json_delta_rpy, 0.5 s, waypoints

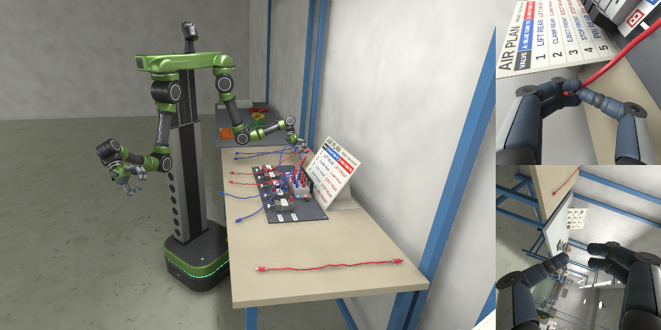R 403 -611 282, 97 18 -16, 8 42 91, 24, tips 0 -21 130, 12 20 130, -12 20 131. L 553 455 139, 85 -29 -43, -48 -11 -87, 0, tips 0 8 129, 12 -4 131, -12 -3 128. Base. Camera 1358 -1120 804, -58 71 -40, 78 63 0

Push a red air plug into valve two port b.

{"right": {"rotation": {"roll": 0.0, "pitch": -0.1, "yaw": 0.0}, "thumb": {"thumb_x": 0.0, "thumb_y": -0.4, "thumb_z": -0.6}, "index": {"index_x": 0.0, "index_y": 0.1, "index_z": -0.1}, "middle": {"middle_x": 0.0, "middle_y": 0.3, "middle_z": -0.3}}, "left": {"position": {"x": -37.3, "y": 49.3, "z": -45.5}, "rotation": {"roll": 16.5, "pitch": 12.4, "yaw": -9.1}, "thumb": {"thumb_x": 0.0, "thumb_y": -6.3, "thumb_z": -3.8}, "index": {"index_x": 0.0, "index_y": 7.7, "index_z": -4.0}, "middle": {"middle_x": 0.0, "middle_y": 1.0, "middle_z": 0.0}}, "base": {"forward": 0.1, "left": -0.2, "turn_left": 0.0}}
